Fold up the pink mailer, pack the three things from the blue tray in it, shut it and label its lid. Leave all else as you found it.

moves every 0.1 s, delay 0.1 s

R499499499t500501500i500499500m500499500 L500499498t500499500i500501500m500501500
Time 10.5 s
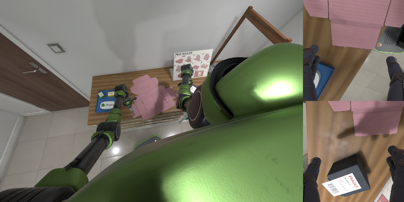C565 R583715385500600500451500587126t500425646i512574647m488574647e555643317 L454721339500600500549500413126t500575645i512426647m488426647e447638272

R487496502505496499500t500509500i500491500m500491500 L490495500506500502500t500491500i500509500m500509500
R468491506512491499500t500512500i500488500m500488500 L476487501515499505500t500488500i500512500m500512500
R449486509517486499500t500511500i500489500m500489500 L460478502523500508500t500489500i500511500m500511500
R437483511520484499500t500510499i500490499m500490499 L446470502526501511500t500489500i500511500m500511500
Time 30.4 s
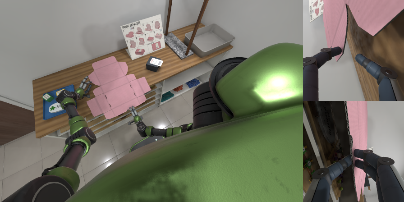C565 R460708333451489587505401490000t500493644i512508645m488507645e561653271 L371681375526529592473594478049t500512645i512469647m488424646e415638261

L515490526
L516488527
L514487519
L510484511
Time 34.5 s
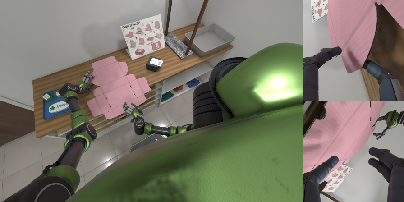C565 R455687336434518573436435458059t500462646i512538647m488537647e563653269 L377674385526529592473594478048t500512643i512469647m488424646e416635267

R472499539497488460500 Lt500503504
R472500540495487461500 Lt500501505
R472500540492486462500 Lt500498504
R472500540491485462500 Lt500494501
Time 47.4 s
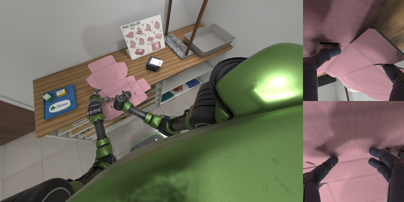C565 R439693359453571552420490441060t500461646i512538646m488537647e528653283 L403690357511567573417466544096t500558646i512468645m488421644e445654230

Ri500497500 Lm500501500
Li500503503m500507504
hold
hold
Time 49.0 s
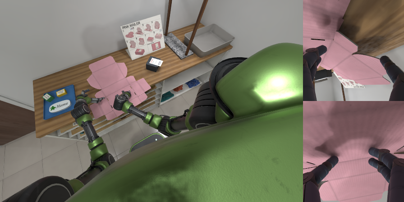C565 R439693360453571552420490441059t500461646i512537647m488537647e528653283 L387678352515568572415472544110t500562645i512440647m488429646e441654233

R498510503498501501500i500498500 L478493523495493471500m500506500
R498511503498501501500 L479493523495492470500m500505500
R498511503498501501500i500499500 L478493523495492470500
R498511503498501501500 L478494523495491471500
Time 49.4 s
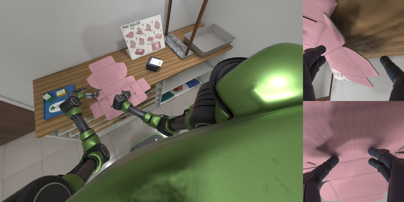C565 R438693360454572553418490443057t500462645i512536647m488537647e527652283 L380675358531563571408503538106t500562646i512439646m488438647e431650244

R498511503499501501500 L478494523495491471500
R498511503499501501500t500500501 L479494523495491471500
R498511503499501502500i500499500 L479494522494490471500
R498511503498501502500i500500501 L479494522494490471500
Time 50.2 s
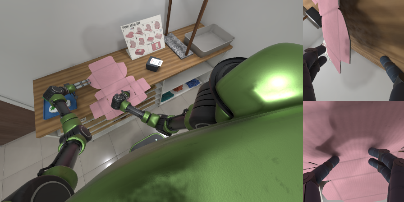C565 R437693362457572555416490447056t500463645i512536647m488537647e524652285 L366670374553542574427567514105t500562646i512439646m488439646e407630267

Rt500497501i500501500 L498499503
hold
Rt500496501i500502501
hold
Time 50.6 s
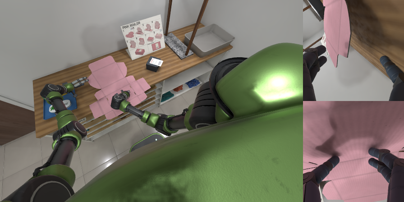C565 R437693362457572555416490447057t500463645i512537646m488537647e524652285 L365669375553540574431571511105t500562646i512439646m488439646e406629268

Rt500495501
hold
Rt500495501 L501501502
Rt500494501i500503501 L501502502
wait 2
Rt500493501i500504501 L501500501
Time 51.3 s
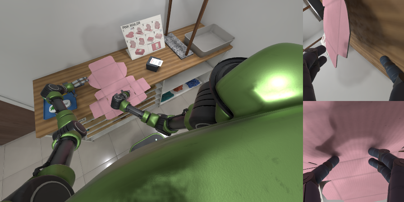C565 R437693362457572555416490447057t500463645i512536646m488537647e524652285 L365670375553540574431571511105t500562646i512439646m488439646e406629268

hold
Ri500505501 L501500501
Rt500493501 Lt500483500i500516500m500495501
Rt500492501 Lt500463500i500526501
Ri500505501 Lt500469502i500525501m500495501
Lt500474500i500516500m500494500
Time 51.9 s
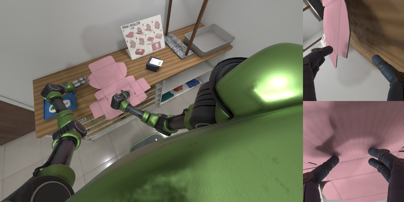C565 R437693362457572555416490447057t500463645i512537647m488537647e524652285 L365670375553540574431571511069t500533647i512461647m488434647e406629269

Ri500506501 Lt500477498i500508499m500493499
Rt500491501 Lt500477496m500492498
hold
hold
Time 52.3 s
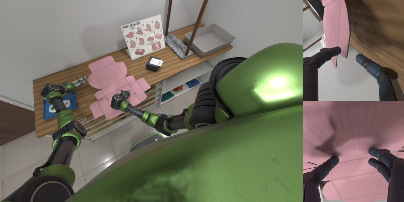C565 R437693362457572555416490447058t500462645i512537647m488537647e524652285 L365670375553540574431571511045t500510645i512468647m488426646e406629269

hold
Rt500491501
hold
Rt500490501i500505500
hold
Ri500505500
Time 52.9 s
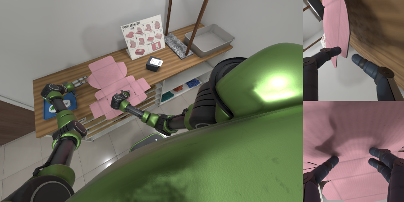C565 R437693362457572555416490447060t500462645i512540647m488537647e524652285 L365670375553540574431571511041t500505643i512468646m488424646e406629269

Ri500502500 L502501501500499500500
L506506499500491496500
Rt500490502i500501500 L512512497499482492500
Ri500499500 L519514498499479491500
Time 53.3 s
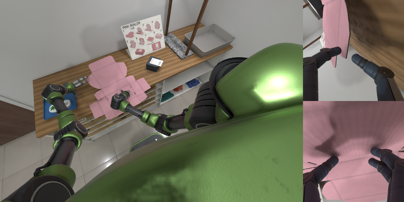C565 R437693362457572555416490447060t500462645i512541647m488537647e524652285 L366671375551539577432573508041t500505643i512468646m488424646e407629268

L523512503499481492500
Ri500498500 L526506509
Rt500490501i500497500 L527500513500497500500
L523489507501509506500
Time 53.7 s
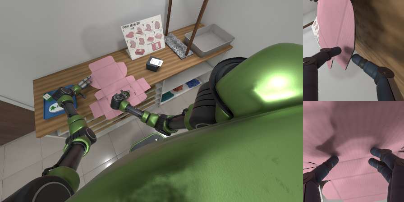C565 R437693362457572555416491447060t500461646i512540647m488537647e524652285 L373674377538536585438578495041t500505643i512468646m488424646e416638263

Ri500497500 L518480498501518512500
L514472489502525516500
Ri500497500 L514469484502528517500t500499500
L517468478501526515500
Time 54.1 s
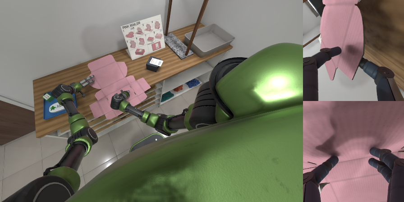C565 R437693362457572555416491447060t500461646i512539647m488537647e524652285 L380667375551542575427568512041t500505643i512468646m488424646e417638263

Ri500497500 L520469473500523512500t500498500
R503511502 L524472467500520510500
Ri500496500 L526475464501517508500t500497500
L528479461502515505500
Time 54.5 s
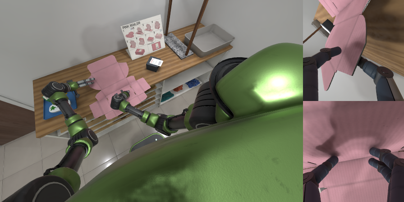C565 R437693361457572555416490447060t500461646i512539647m488537647e524652285 L386658366561548563424559528041t500504644i512468646m488424646e418639261

Rt500490500i500497499 L528484461503513503500t500498499
Ri500497499 L521490471503509501500t500499498
L512495484t500500497
Rt500491501 Lt500502497
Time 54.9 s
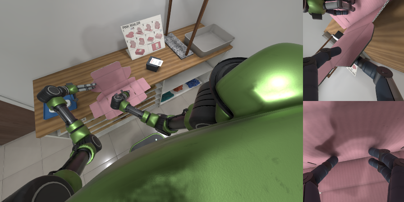C565 R437693362457572555416490447059t500461645i512537646m488537647e524652285 L394653354567549557426554540040t500504643i512468646m488424646e422645253

Rt500491501 L502500499500501500500t500502498
Ri500499500 Lt500502500
Lt500501503
Rt500491501 L503507502501500501500t500499504
Ri500500501 L506520504505500504500
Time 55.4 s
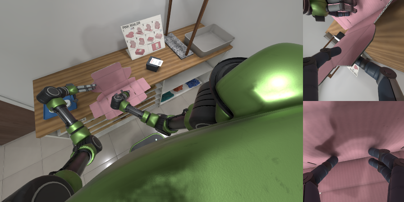C565 R437693362457572555416490447059t500461645i512536646m488537647e524652285 L394653353567549556427554541043t500507643i512468646m488424646e422645253

L509534506508500507500t500498502
L511543507510500509500
Ri500501501 L512546507511500510500
L512548505511501511500
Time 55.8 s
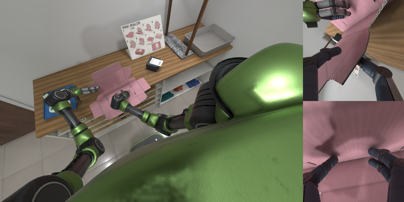C565 R437693362457572555416490447059t500461645i512536647m488537647e524652285 L396663355564548560423545545042t500506646i512468646m488424646e428648248

L513548503511500513500
L512548501510499517500
Rt500492501i500502500 L512545500509496521500
L511539499507493524500
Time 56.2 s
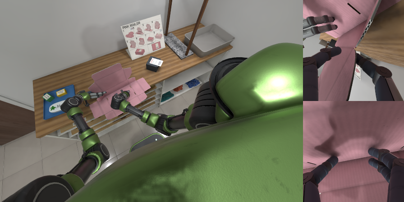C565 R437693362457572555416490447059t500461645i512536647m488537647e524652285 L400678356556550566418527550042t500506646i512468646m488424646e435651241

L511531498505489525500
L511522498504485524500
Ri500502501 L511515498503485524500
Rt500491502 L510511498502489525500
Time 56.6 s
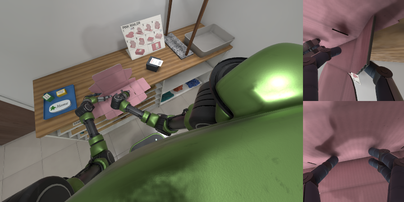C565 R437693362457572555416490447059t500461645i512537646m488537647e524652285 L402688356532558574408501539045t500509648i512468646m488424646e443654232

Ri500503501 L509508499499495527500
L508509499496502528500
Rt500491501 L506508499495505525500
Ri500502500 L505507499496505517500
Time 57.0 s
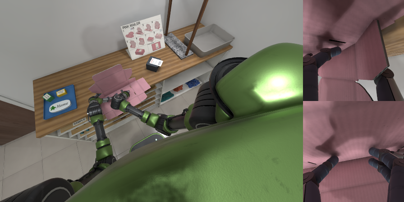C565 R437693362457571555416490447059t500462646i512538647m488537647e524652285 L403690356510565575410474535049t500513649i512469646m488424646e446654229

hold
Li500499502
L501507498i500498502m500499500
Li500496503m500498500
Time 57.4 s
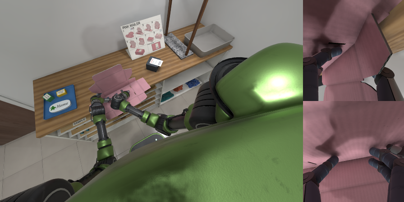C565 R437693362457571555416490447059t500461646i512538647m488537647e524652285 L404690356506567574414467538049t500514649i512470646m488425646e446654229

Rt500491500i500501499 Li500495503m500497500
L501504498i500493502
L501500499
Ri500499500 L500499501
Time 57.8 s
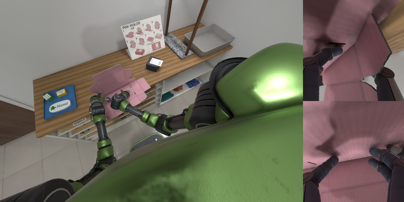C565 R437693362457571555416490447060t500461645i512539646m488537647e524652285 L404690356507568573414467538049t500514649i512471647m488425647e446654228

Ri500499500 L499499503i500498500m500499499
L499503503i500498499m500499498
Rt500491501 L500508503i500498498m500501499
Ri500499501 L501509501i500499498
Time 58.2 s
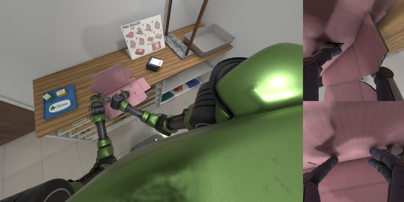C565 R437693362457571555416490447060t500461645i512539646m488537647e524652285 L403690357506568573414466539048t500511648i512469647m488423645e446654229

L501509500m500502501
Ri500499501 L501509500m500503502
hold
Ri500499500
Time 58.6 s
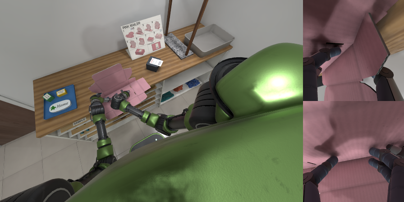C565 R437693362457571555416490447060t500460645i512538647m488537647e524652285 L403690357507568573414467539048t500511648i512468645m488423645e446654230

Rt500492501
L501506500
L501502500
L500499501
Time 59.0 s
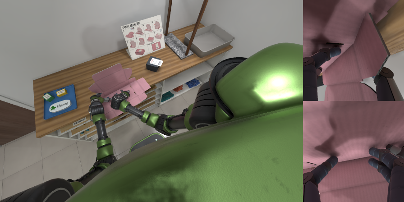C565 R437693362457571555416490447060t500460645i512538647m488537647e524652285 L403690357508568573414467540048t500511648i512468645m488424646e446654230

Rt500493501 L499498503
L498500504i500501502m500501500
L498505504
L500509502
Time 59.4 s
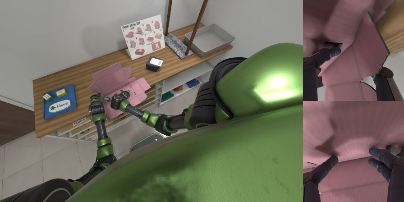C565 R437693362457571555416490447060t500461645i512538647m488537647e524652285 L403690357506568573415466539047t500510648i512468646m488423645e446654230

Lm500503501
Li500500501m500504502
Li500499501m500505503
hold
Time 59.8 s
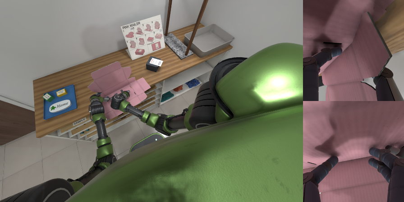C565 R437693362457571555416490447060t500461645i512538647m488537647e524652285 L403690358507568573414466540046t500510648i512470646m488423645e445654231

Ri500498500
R503510502
R503502500498500502500
R505492497498500504500
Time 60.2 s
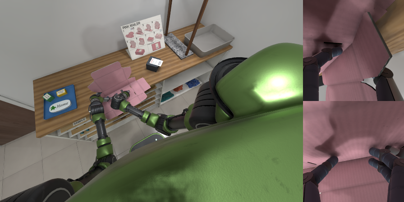C565 R437693362457571555416490447060t500461646i512537647m488537647e524652285 L403690358508568573414467540045t500510648i512471646m488424646e445654231

R513485482499500512500t500493501i500499500
R521480463501501521500t500496501i500501500
R529479447501502529500t500504500 Lm500500499
R532481439500503532500t500507499 Li500495500
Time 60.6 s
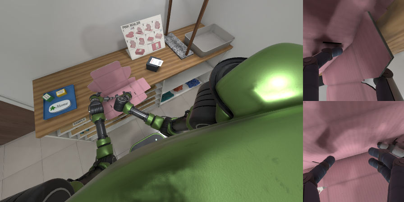C565 R442687352445563555419475448065t500455647i512537647m488537647e538654278 L403690358508568573414468540045t500510648i512471646m488424646e446654230

R533487437497504533500 Li500493501
R532493437495504533500 Li500491501
R531500436493505533500 Li500489502m500501501
R529506436491505532500 Li500487502
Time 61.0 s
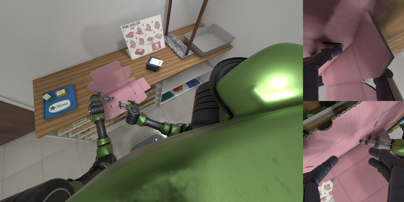C565 R451684334430544556429448452060t500461646i512537647m488537647e557654271 L403690358508568573414467540045t500509648i512471646m488423645e445654230

R516513440489505531500
R499520448487505530500
R478524467486505527500
R464523488486505523500
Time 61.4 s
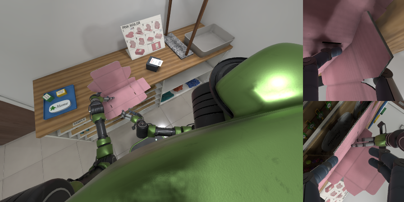C565 R455687315422525557449422464060t500461646i512537647m488537647e575650272 L402690358507568573414467540045t500509648i512470646m488423645e445654230

R462516509490504515500
R467508521494502508500
R480494520498498503500
R491480513499494500500 Li500499501
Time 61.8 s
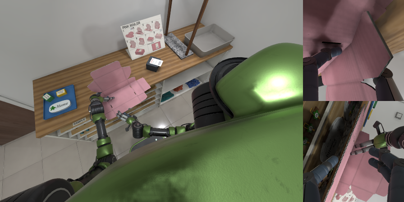C565 R443692318420517558463411475060t500461646i512537647m488537647e565653272 L403690358507568573414467539045t500509648i512470646m488422645e446654230

R498469506500491498500 Li500498502m500504502
R498465505500489496500 Li500497502m500505502
R494465510501488493500t500503500 Li500495503m500505503
R489467515501487490500t500506500 Li500493502m500505503
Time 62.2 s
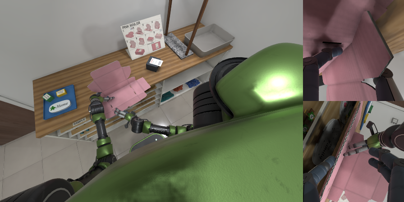C565 R442684319416520550463412472064t500456646i512537647m488537647e566652270 L403690358508568573414468539044t500509648i512471647m488424645e445654230

R484472519502485485500t500508500 Li500490502m500505503
R480479523502484480500t500509499
R478486524503482476500t500510499
R477493524504482474500t500511499
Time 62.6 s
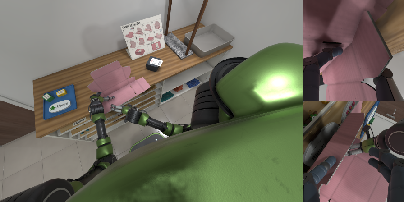C565 R437676325413535536453420464063t500457646i512537647m488537647e559654270 L403690358508568573414468540044t500509648i512471647m488424647e445654230

R478502522506481473500 Li500497500m500500499
R479509521506481474500 Li500495499m500497497
R481516519504483475500 Li500493499m500493495
R482521518502486478500t500501500 Li500491499m500495495
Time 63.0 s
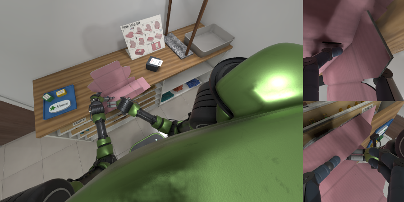C565 R429677332422560520440440447053t500467645i512537647m488537647e538654277 L403690358507568573414467539045t500509648i512470646m488423645e445654230

R487523514500490483500t500499501 Li500490500m500496497
R492522509t500496501 Li500490502m500498499
R497516504t500494501
R499511501t500492501
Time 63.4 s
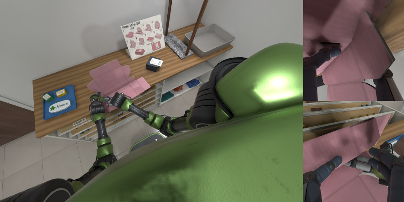C565 R426682335430570514437449441050t500470644i512537647m488537647e531653281 L403690358507567574414467538046t500509647i512469645m488421643e445654230

Rt500489502
Rt500487502 Li500500502m500502503
Rt500485503 Li500499503m500509506
R500507499t500483503 L499508497i500499504
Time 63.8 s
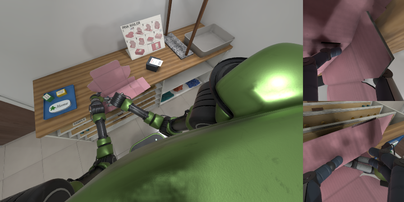C565 R426683336430570514437450441050t500470644i512537647m488537647e530653282 L403690358507567574414467539045t500509647i512470646m488423645e445654231

R506499491500499500500t500482502 Li500497503m500510505
R516489481502497499500t500481502 Li500494503
R526481474505492498500t500482501 Li500491502m500507503
R535477472508487496500t500489500
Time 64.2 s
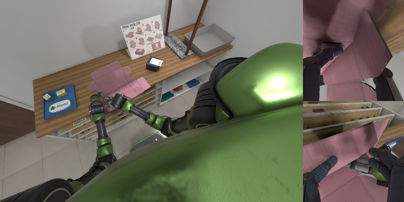C565 R429681332430571514438451439064t500456646i512537647m488537647e532653280 L403690358508568573414467539043t500509648i512472647m488426648e445654230

R541476482510482495500t500495499
R544474496511479494500t500500499
R544476514511478494500t500504500
R542481529510479495500t500506500
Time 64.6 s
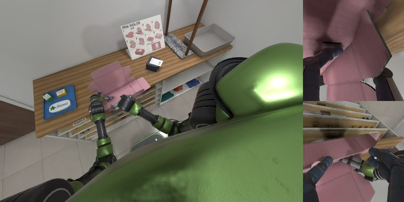C565 R444671328433573507452463421069t500451646i512537647m488537647e545655275 L403690358507568573414467539042t500509648i512471647m488427648e445654230

R540489543508481496500t500508500
R539496554507482497500t500508500
R538501561506483497500
R537504565506484497500
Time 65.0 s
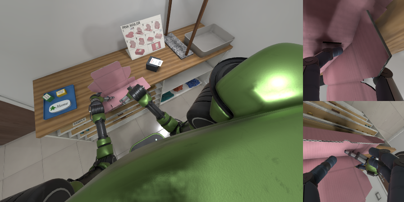C565 R456669343435576499469472409061t500460646i512537647m488537647e545655274 L403690358507568573414467539042t500509648i512471647m488427648e445654230

R536505566505484498500
R535505566505484498500
R534507567505485498500
R531510567505486498500
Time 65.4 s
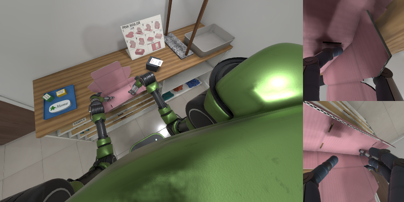C565 R468670365437577491486477404060t500461646i512537647m488537647e540654283 L403690358507568573414467539042t500509648i512471647m488427648e445654230

R521518566504489498500
R508527563503492499500
R490530560
R476528557
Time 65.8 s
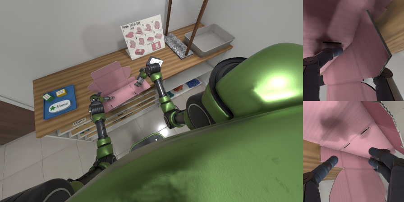C565 R472678386439578486496480402060t500461646i512537647m488537647e536651298 L403690358507568573414467539042t500509648i512471647m488427648e445654230

R475519542
R482510524
hold
R497501501
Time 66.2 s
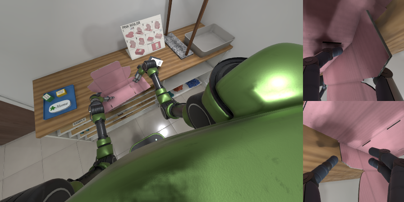C565 R466683396439578486496480402060t500461646i512537647m488537647e532647308 L403690357508568573414467539043t500509648i512471647m488427648e445654230

hold
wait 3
R499501500
hold
hold
